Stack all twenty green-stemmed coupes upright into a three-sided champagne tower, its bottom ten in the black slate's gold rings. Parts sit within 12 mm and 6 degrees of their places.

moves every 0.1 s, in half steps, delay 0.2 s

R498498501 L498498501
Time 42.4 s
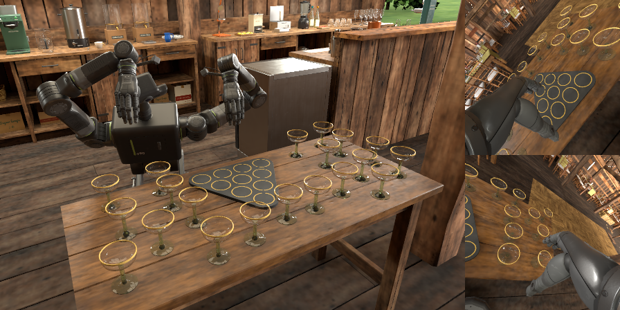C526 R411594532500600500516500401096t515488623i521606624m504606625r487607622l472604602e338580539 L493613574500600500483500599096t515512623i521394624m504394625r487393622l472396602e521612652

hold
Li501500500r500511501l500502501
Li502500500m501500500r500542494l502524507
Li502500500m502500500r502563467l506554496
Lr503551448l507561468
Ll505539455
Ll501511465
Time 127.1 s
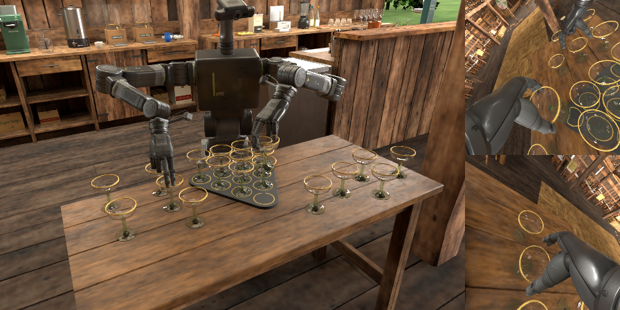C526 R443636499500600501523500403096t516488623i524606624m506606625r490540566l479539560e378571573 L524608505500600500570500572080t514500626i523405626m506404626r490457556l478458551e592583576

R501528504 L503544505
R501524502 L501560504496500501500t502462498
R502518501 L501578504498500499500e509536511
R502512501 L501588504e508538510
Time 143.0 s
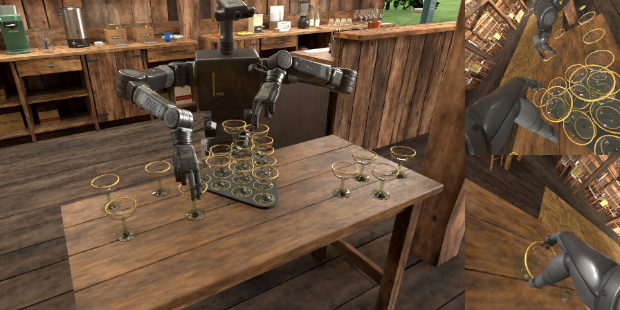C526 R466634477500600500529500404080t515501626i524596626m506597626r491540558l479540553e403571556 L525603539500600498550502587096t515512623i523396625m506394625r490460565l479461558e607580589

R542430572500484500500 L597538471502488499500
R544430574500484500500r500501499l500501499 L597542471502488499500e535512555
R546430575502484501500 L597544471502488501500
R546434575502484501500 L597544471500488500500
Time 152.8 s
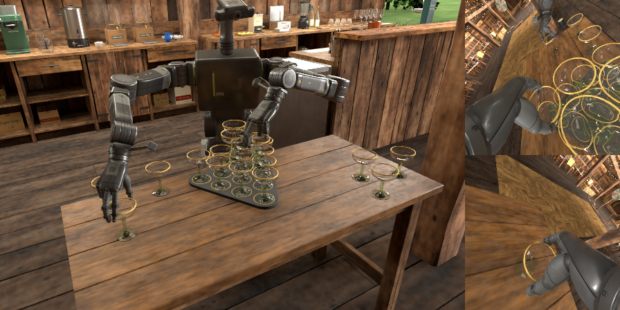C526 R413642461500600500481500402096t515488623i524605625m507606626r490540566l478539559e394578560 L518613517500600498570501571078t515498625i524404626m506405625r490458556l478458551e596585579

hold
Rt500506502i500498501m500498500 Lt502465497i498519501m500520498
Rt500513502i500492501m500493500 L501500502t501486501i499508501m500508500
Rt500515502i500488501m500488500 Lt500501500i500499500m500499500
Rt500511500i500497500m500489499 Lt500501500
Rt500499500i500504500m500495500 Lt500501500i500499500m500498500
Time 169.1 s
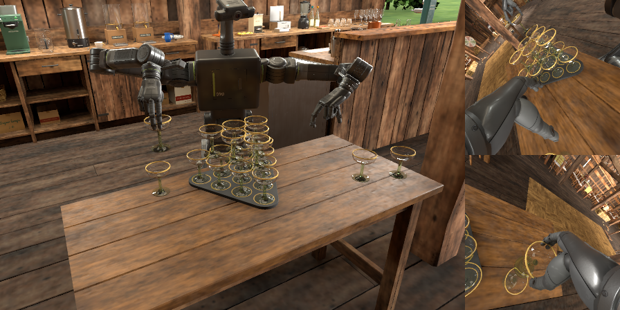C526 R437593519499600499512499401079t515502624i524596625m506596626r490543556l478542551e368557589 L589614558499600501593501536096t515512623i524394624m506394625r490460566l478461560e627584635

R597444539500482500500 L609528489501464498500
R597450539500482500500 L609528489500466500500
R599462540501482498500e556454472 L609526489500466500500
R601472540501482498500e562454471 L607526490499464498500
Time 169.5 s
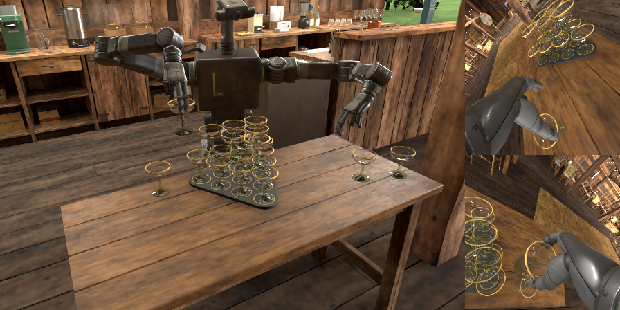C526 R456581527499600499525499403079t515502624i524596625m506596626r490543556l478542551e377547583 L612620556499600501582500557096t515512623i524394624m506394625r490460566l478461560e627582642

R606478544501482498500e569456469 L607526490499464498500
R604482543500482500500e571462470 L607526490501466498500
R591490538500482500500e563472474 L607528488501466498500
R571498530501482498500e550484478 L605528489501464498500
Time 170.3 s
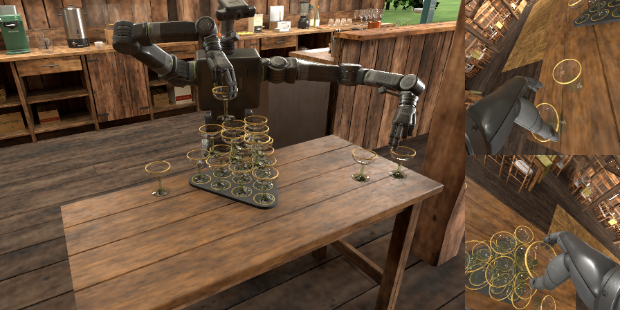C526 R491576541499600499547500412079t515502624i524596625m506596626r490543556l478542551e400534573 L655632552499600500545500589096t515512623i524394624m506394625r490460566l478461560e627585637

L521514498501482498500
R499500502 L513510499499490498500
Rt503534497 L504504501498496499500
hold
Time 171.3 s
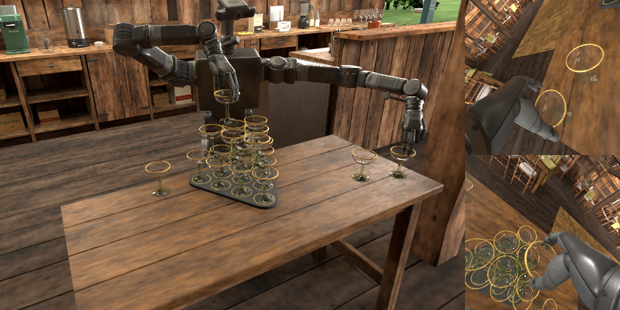C526 R492579541499600500550500413079t515502624i524596625m506596626r490543556l478542551e400535571 L663636551500600500529500596096t515512623i524394624m506394625r490460566l478461560e627586635

hold
hold
hold
hold
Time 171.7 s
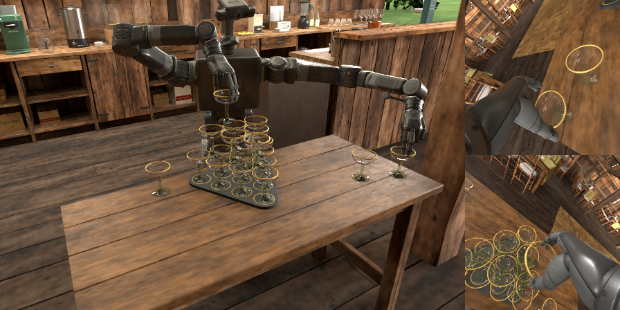C526 R491579541499600500550500413079t515502624i524596625m506596626r490543556l478542551e400535571 L662636551500600500529500596096t515512623i524394624m506394625r490460566l478461560e627586635

R497510503 L498510501
R495522505 L497520503
R493528504 L499526504
R495524503 L499522502
R497518503498500499500 L498518501
R499512504 L498512501
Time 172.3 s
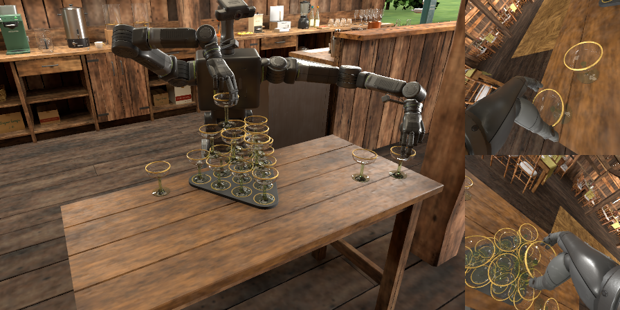C526 R491583541499600500550500413079t515502624i524596625m506596626r490543556l478542551e399537571 L662639552500600500529500596096t515512623i524394624m506394625r490460566l478461560e627587636

R498504501
hold
hold
hold
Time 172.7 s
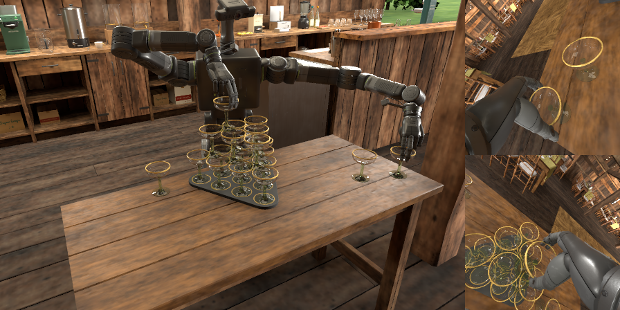C526 R491586542499600499550499413079t515502624i524596625m506596626r490543556l478542551e399538570 L662643552500600500529500596096t515512623i524394624m506394625r490460566l478461560e627588635

Rt501520500i498488501m500490500 Lt500491501i500509501m500504500
Rt500503500i500498500m500498500 Lt500485501i500515501m500510500
Rt500499500i500501500m500501500 Lt500485501i500514501m500512500
Rt500499500i500501500m500502500 Lt500497500i500502500m500512500
Rt500499500i500502500m500502500 Lt501485501i499509501m500504500r500500499l501499499
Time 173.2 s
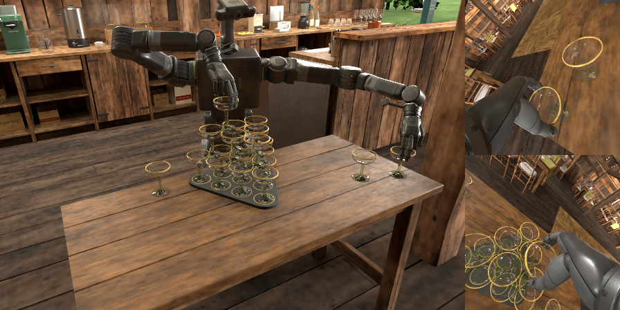C526 R491586541499600499550499413081t515500624i524596625m506596625r490543556l478542551e399538570 L662643552500600500529500596085t515503624i524404625m506401625r490460566l478461560e627588635

Rt500499500i500502500m500503500 Lt501468499i498518501m500511500r500500497l501500497
R498496501t500491500i500505501m500507500r500498502l500499502 Lt502453495i498525500m500517499l501500497
R498492501t500487498i499505500m500508500r500499504l500499503 Lt502456495m500518499r500500497l501500497
R498480501t500491499i499505500r500498507l501498506 L498494501t503456493i498528499m500522498r500500497l501499497
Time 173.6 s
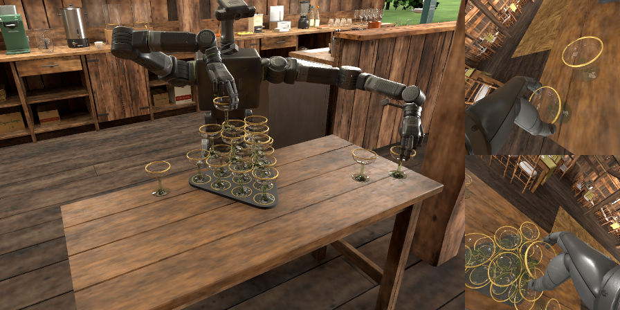C526 R491586541499600499550499413087t515498624i525600625m506599626r490543556l478542551e399538570 L662643551500600500529500596079t515499624i524405625m506405625r490460564l479461558e627588635

R497470503i499503499l501499504 L498488501
R491458502r500500504l500500503 L498478501t504458494m500521498r500500497l500500498
R482454499r500500502l500500502e493484517 L498466501t503460495i497525500m500519498r500499497l500500498
R457462490500502500500r500500502 L493450502501502498500t503464496i497523500m500517498l500500498
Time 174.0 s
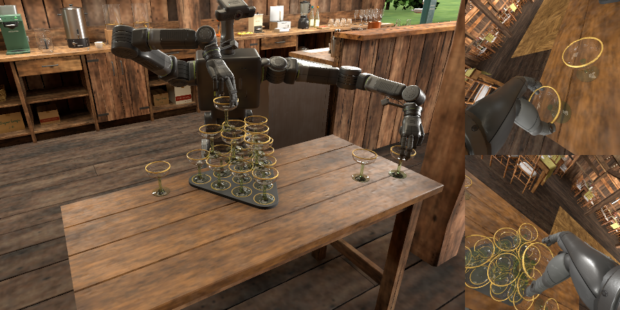C526 R491582541499600499550499413096t515487623i524604625m506606626r490541563l478540556e399537571 L662642551499600500529500596078t514498624i525405625m506405625r490460561l479460555e627588635

R434480484500504500500r500500502 L485434502t503467498i498521501m500515499r500499497l500499498
R418506480502506501500r500500502l500500501 L469420498499504498500t503469498i498520500m500514499
R414528480502508499500r500499501 L452410495t502471498i498519500m501513499r500499498l500499499
R418554481501508498500r500499501 L440406494500504500500i498520500l500499499
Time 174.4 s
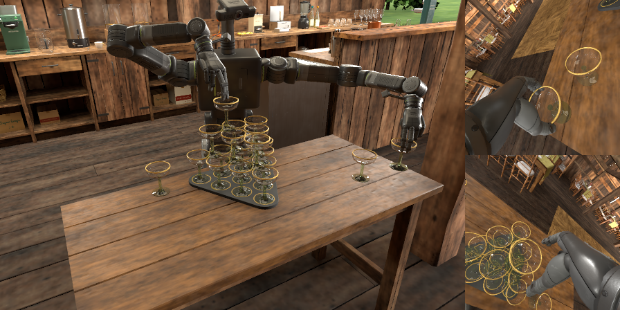C526 R482576539499600499549499413096t515487623i523603625m506606626r490541565l478540558e393537575 L661632551500600500530500595079t515498624i524405625m506405625r490459558l479460552e627586636

R420572482500508500500l501499501e441552525 L436406493t501472499r500499499
R422582481500508500500e445554526 L430418491499504502500t501474499i498518501m500512499r500499499e502486507
R424584481502508501500e448554529 L424432491t501475499i498517501m500511499r499498499e500486506
R424584481500508500500e450556532 L410448490500502500500t501475500i498518501
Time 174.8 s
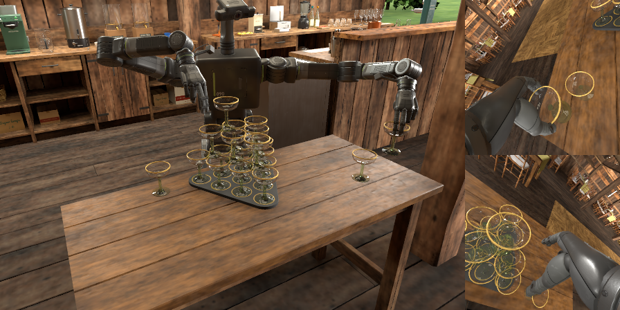C526 R465588534500600500544500410096t515487623i523603625m506606626r490540566l478539559e380547579 L649614549501600500532500595079t515499624i524405625m506405625r490458556l478459551e627582639

R422586483500508500500e453558535 L397460488502502501500t501476500m501510500
R420586482500508500500e459556536 L388464486500504500500
R422584483500508500500e462550539 L388466486t501472499i499518501m501511500
R422586481500508500500 L386466485499504502500t501468498i498520500m501513499
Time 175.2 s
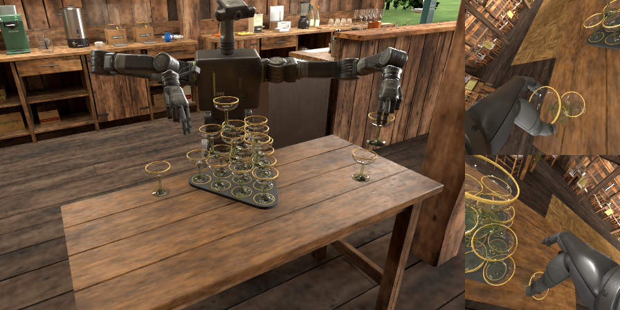C526 R450606530500600500539501408096t515487623i523603625m506606626r490540566l479539560e370558585 L631604547501600500534499594079t515500624i524405625m506405625r489457556l478458551e627580640

R424584481498508499500 L385466487t501466498i498521500m500514499
R430578483498508499500 L385466487500504500500t502467498
R442568486500508500500 L386466485500504500500t502468498
R455554490500508500500 L388466486i498520500m501513499
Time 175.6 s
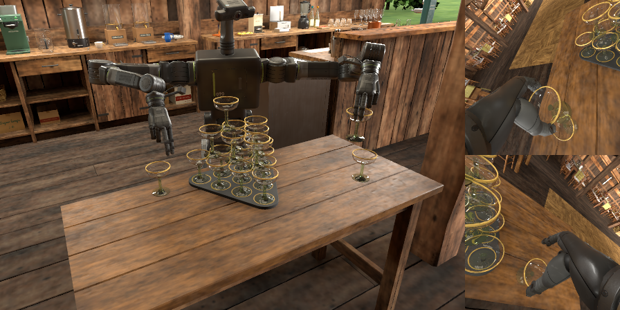C526 R436623526500600500534500406096t515487623i523603625m506606626r490540566l479539560e363568593 L609598543500600500536500593079t514499624i524406625m506405625r489457556l478458551e627580637

R471542494499508502500 L388466486499504502500
R482528497 L390466486t503470498
R490518499 L387466488500504500500m500512499
L388466486t502471499i498519501e472484422
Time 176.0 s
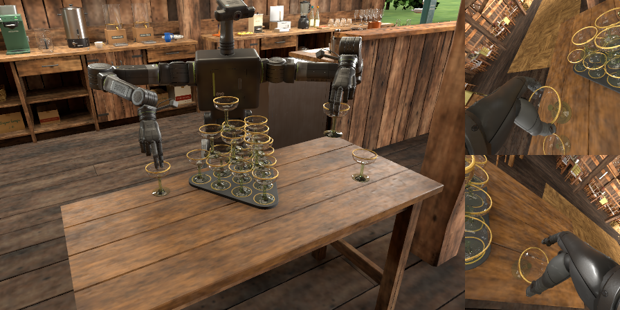C526 R428633524499600501529501404096t515487623i523603625m506606626r490540566l479539560e360573597 L586592540500600500538500592079t514499624i524406625m506405625r489457556l478458551e626581626

L387466488500504500500t502472499i498518501
R499498502 L387466488t501473499m501511499
L387468488499504502500
L390468486
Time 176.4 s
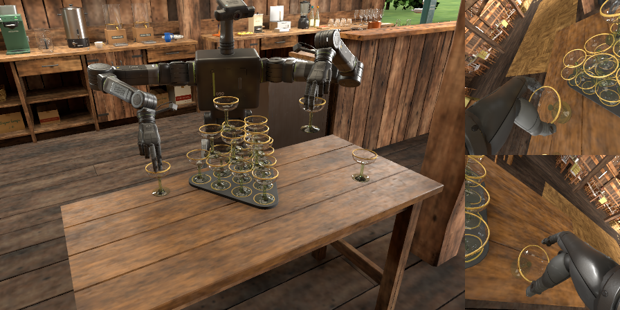C526 R427635524499600501528501404096t515487623i523603625m506606626r490540566l479539560e360574597 L564586537501600500540500592079t515499624i524405625m506405625r489457556l478458551e620578610

L390466486500504500500
L391470489t502473499
L389472488e430464431
L389476488498502501500e428466439
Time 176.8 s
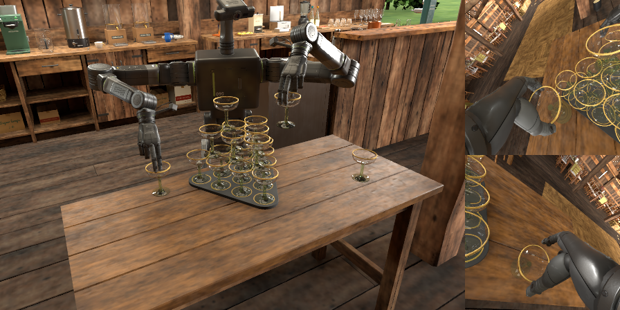C526 R427635524499600501528501404096t515487623i523603625m506606626r490540566l479539560e360574597 L539579533501600501542499591079t515499624i524405625m506405625r489457556l478458551e606572589

L391478489498504501500e426468444
L409486491
L429496493500504500500
L455506496
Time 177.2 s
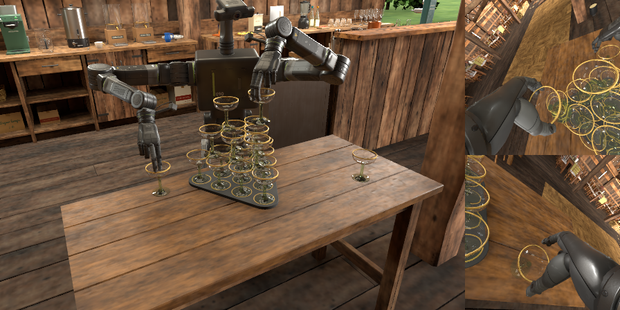C526 R426635524499600500528501404096t515487623i523603625m506606626r490540566l479539560e360574597 L520576530501600500544500590079t515499624i524405625m506405625r489457556l478458551e595567579

L478514498
L494516500
L498512501
hold
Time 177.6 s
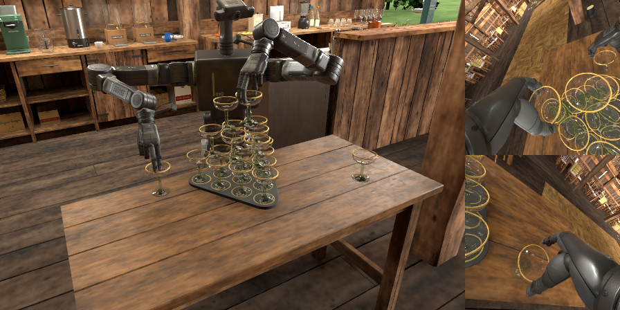C526 R426635524499600501528501404096t515487623i523603625m506606626r490540566l479539560e360574597 L511578528501600500545499589079t515499624i524405625m506405625r489457556l478458551e588566574

hold
hold
hold
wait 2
R504498501 L503498503
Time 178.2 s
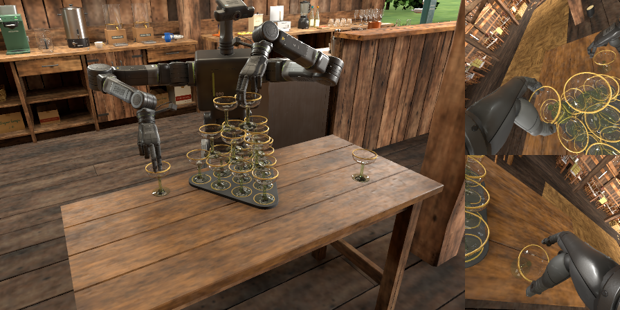C526 R426635524499600501528501404096t515487623i523603625m506606626r490540566l479539560e360574597 L510579528501600500545500589079t515499624i524405625m506405625r489457556l478458551e587567574

R506498502 L507500504
hold
hold
L501496502
hold
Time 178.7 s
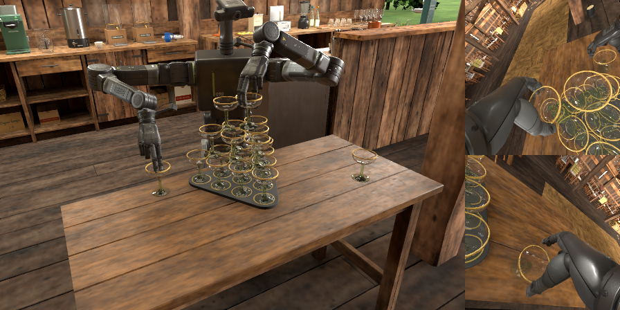C526 R427635524499600501528501404096t515487623i523603625m506606626r490540566l479539560e360574597 L511579529501600500545500589079t515499624i524405625m506405625r489457556l478458551e588567574

hold
R503506503 L503506503
R505518504499500498500 L503516505498502499500
R505526504 L505524505
R503526503 L503524505496500501500
R501522502 L501520504
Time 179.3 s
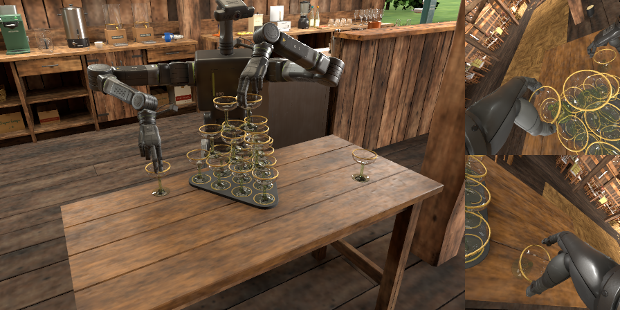C526 R427637524500600500528500404096t515487623i523603625m506606626r490540566l479539560e360575597 L511581529501600500545500589079t515499624i524405625m506405625r489457556l478458551e589568575

R502514501 L501514502
R502506501 L504506501
hold
hold
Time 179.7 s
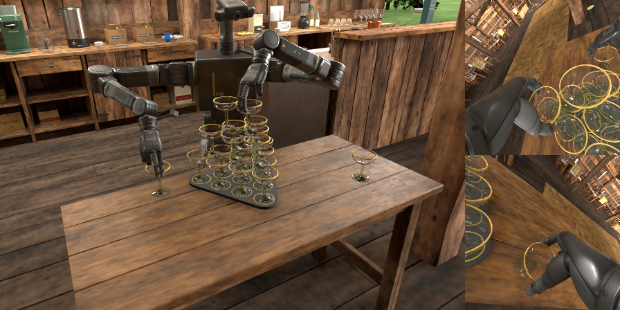C526 R428642524500600500528500404096t515487623i523603625m506606626r490540566l479539560e360576596 L511585529501600498545502589079t515499624i524405625m506405625r489457556l478458551e590571575

R501498502t500506502i501502500m500499500 Lt501476500i498517501m500510500
Rt500512502i500501500m500493500 L501500502500502500500t501489501i499508501m500505500
Rt500516501m500488500 Lt500501500i500499500m500499500
Rm500489500 L501500502500500500500
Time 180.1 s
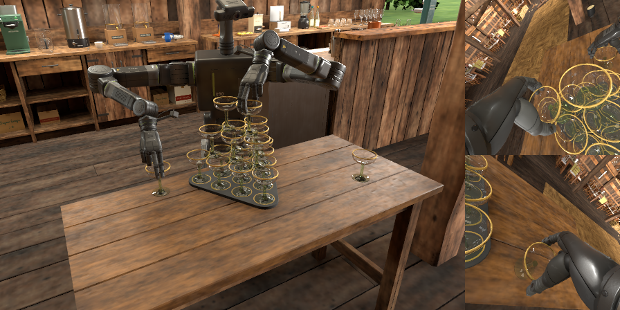C526 R428642524500600500528500404096t515490624i524604625m506606625r490540566l479539560e361576596 L511586529501600498545502589079t515499624i524405625m506405625r489457556l478458551e590571575

Rt500497500i500499501m500495500 Lt500501500i500498500m500498500
Rt500511502i500490503m500495500r500500498l500500499 L501498502t500501500i500498500m500498500
Rt501530500i499481504m500487500r500500497l500500497 L501494502t500503500i500497500m500496500
Rt502548495i499478503m500482499l501500497 L501490502t500509499i499495500m500491500r500502504l500501504
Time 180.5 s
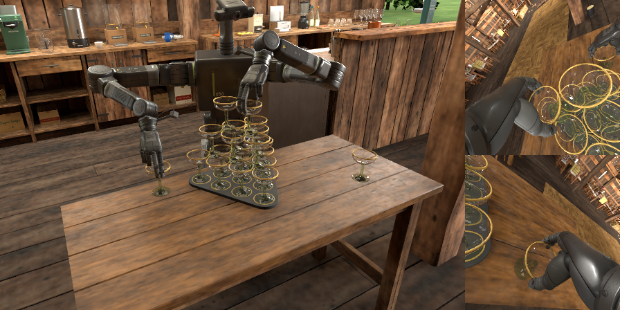C526 R428642524500600500528500404088t515497625i524604625m506596625r490540566l479539560e361576596 L511586529501600498546501589084t515502624i525403625m506403625r489457556l478458551e590572575

R501496502t502544495m500481499r500500497 L501480502t500511499i499495500r500501503l500501503
R501490502t502542494i498478502m500478498r500500497l501501497 L503470503t500507499r500502507l501502506
R501480502i498478502m500477497 L509456505i500497500r500501504l501501503
R502466501499496502500r500500497l500500498 L519452505r500500504l500500503
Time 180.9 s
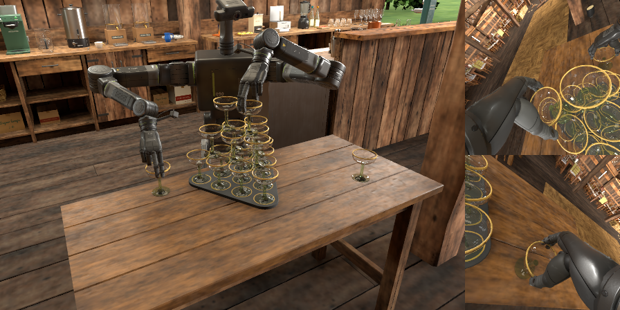C526 R428642524500600500528500404079t515505625i524600626m506597626r490540563l479539556e361576596 L511584529501600498546502589096t515512623i524396625m506395625r490458559l478459554e590571575

R505450504499492502500r500500497l500500498 L545460508500504500500r500500502l500500502
R511434505500490500500e499480504 L574472510500506500500r500500502
R525418509500488500500e502474501 L598490515502508501500r500500502e568514548
R538404513500488500500i498480502r500501498l500501499e507468491 L607502517502510501500r500500502l501500501e572522555
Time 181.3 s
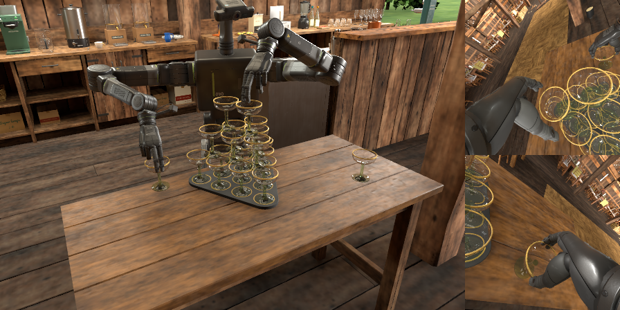C526 R428635524500600500532500405079t515504625i524598626m506596625r490540559l479540553e360575597 L517576530501600498547501588096t515512623i524394624m506394625r490459564l478460558e591567576

R547398517500488500500 L605522517502512501500r500501501e567530558
R549396518500488500500 L602538516502514499500
R549396518500488500500r499501499l500501499 L600552515502514499500
R552396516500488500500 L600558515502512501500
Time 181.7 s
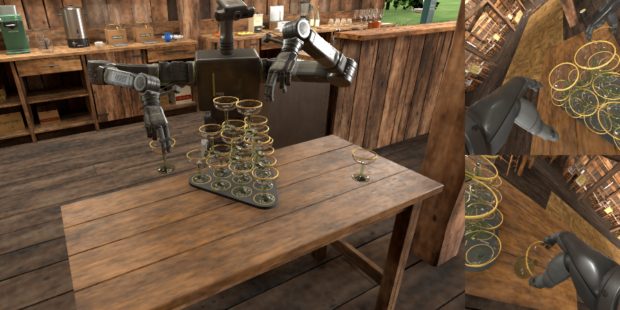C526 R435617526500600500539500408079t515504625i524598626m506596625r491540557l479541552e361569596 L537578533500600499553501585096t515512623i524394624m506394625r490459566l479461559e604571587

R552394516500488500500 L602562516502512501500
R551394518500488500500r500502499 L602562516500512500500
R551396518500490500500e531444477 L602562516500512500500
R551396518500488500500e537438479 L602562516500512500500
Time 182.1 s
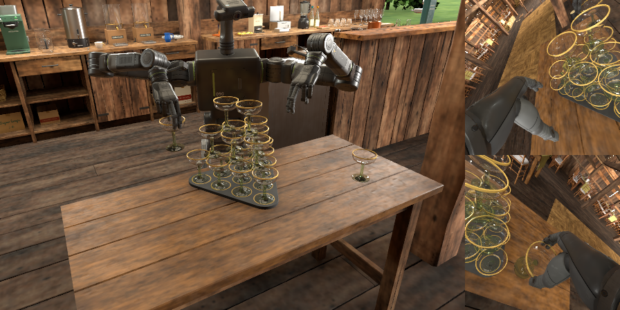C526 R445597530500600500547500412079t515504625i524598626m506596625r490541556l478542551e365561591 L557590536500600500561500580096t515512623i524394624m506394625r490460566l479461559e616580602

R549396518500488500500 L600562513500512500500
R549396518500488500500 L600560513500512500500
R549396518500490500500 L600560515501514498500
R549398518500488500500 L602562516501514498500
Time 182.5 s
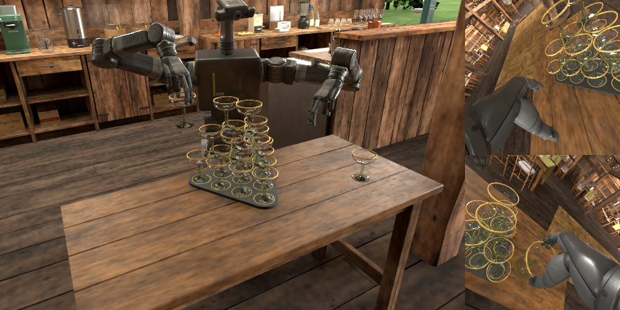C526 R455576533500600500554500416079t515504625i524598626m506596625r490543556l478542551e372550587 L577603539500600500567500574096t515512623i524394624m506394625r490460566l479461559e623585618

R550406520500488500500 L600562515500512500500
R554420521500488500500e549448489 L598562515500512500500e509496536
R566444524500490500500e551454487 L598560515500512500500
R577466528500488500500e554460484 L598560515499514498500
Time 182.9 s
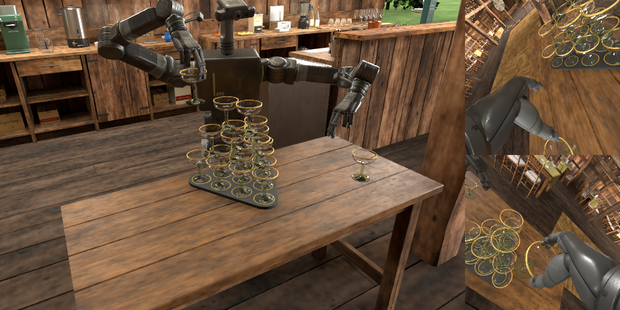C526 R466557537500600500560500420079t515504625i524598626m506596625r490543556l478542551e382540583 L598616542500600500573500568096t515512623i524394624m506394625r490460566l479461559e626587629

R591486531500488500500e560466479 L586554513499514498500
R601494534501488498500e566466479 L572548511501512498500
R604500537501490498500e572468478 L554540509500512500500
R602502536501490498500e574472481 L536532506500510500500
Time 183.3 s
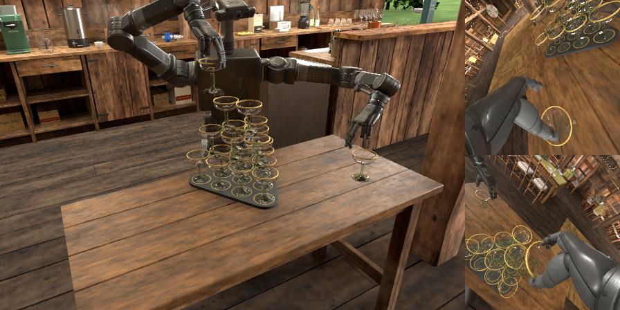C526 R482551542499600500567501425079t515504625i524598626m506596625r490543556l478542551e393531580 L616628545500600500579500561096t515512623i524394624m506394625r490460566l479461559e626587632

R592506534498488499500e569478482 L517522505
R579506528498488499500e562484484 L509512505501504498500
R560508523501490498500e549490489 L503504503
R547508519501492498500
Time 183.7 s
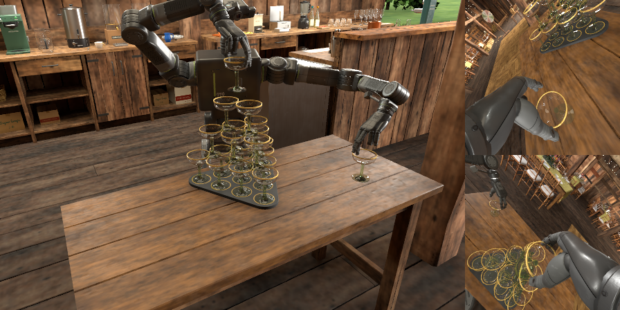C526 R503552549499600500572500431079t515504625i524598626m506596625r490543556l478542551e408525576 L624634546500600500583500556096t515512623i524394624m506394625r490460566l479461559e626589630

R528506512501494498500
R516502509
R505500504500498500500
hold
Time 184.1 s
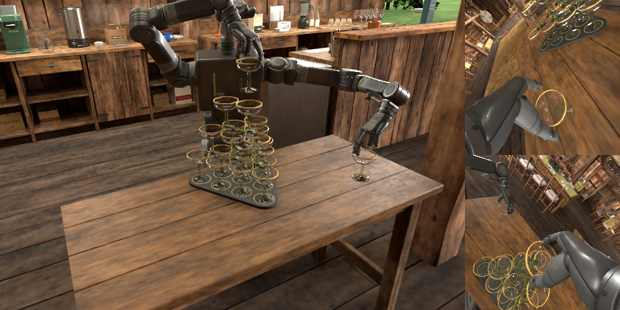C526 R512554552500600500576500435079t515504625i524598626m506596625r490543556l478542551e416524575 L624635546500600500583500556096t515512623i524394624m506394625r490460566l479461559e626589630

hold
R497498503i498481502m500477498
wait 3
R493496502 L494496500
hold
L494496500
